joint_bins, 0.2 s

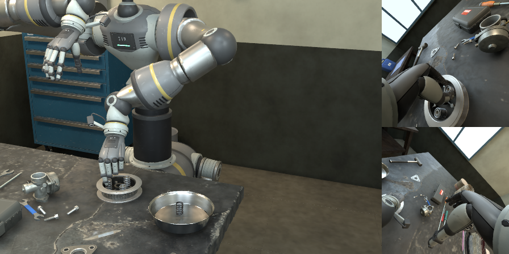R joints 127 21 -81 114 -114 99 -90, 597 33 297, 0 0 -100, 100 0 0, 81, tips 13 -10 103, 18 89 104, 3 90 105, -11 90 102, -24 88 86. L joints -59 139 55 114 39 -67 111, 644 166 37, 0 0 -100, -96 -30 0, 8, tips 13 -25 104, 13 -54 105, 6 -38 52, -8 -37 47, -18 -35 43. Torso joints 155. Camera 1482 700 521, -89 -32 -33, -35 94 2

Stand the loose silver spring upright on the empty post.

128 128 128 128 128 128 128 255 128 128 128 128 128 128 128 128 128 128 128 128 128 128 128 129 128 128 129 129 128 127 29 128 129 128 128 127 128 128 128 128 128 128 128 128 128 128 128
